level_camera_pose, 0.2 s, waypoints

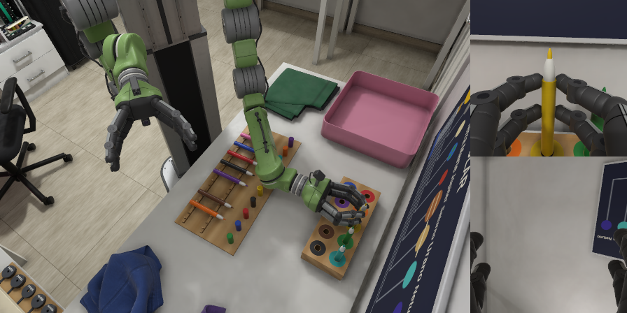R -186 449 363, 33 21 -92, 93 10 35, 126, tips 18 -74 147, 18 74 147, -18 74 147, -18 -74 147. L 261 750 369, 85 1 -53, -53 0 -85, 9, tips 18 13 147, 18 -12 147, -18 -12 147, -18 13 146. Base. Camera 1634, -6 80 60, 100 7 0
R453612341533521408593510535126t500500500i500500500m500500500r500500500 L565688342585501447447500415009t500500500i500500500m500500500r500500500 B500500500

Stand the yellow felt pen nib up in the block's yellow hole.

L565691342585502447447500415000t500489495i500515494m500514494r500485494
